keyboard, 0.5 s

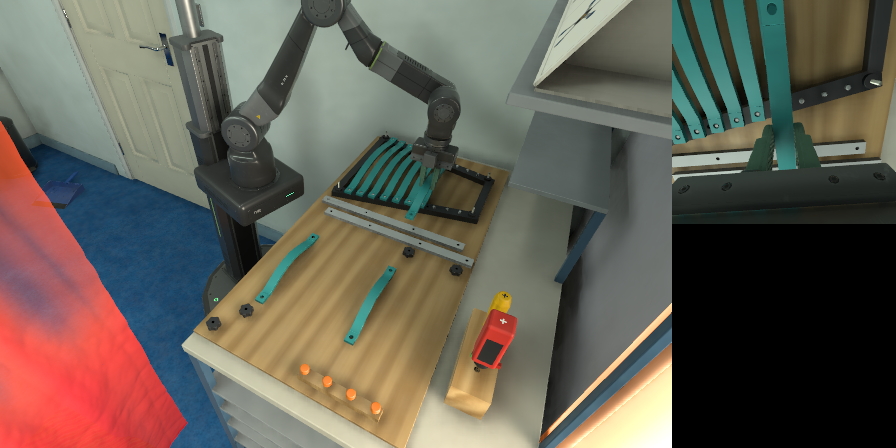R 262 632 873, 0 100 -1, 88 0 -48, 21. Base. Camera 745, 1 67 74, 100 -1 0

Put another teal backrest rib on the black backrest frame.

> d75 f7 w85 x21
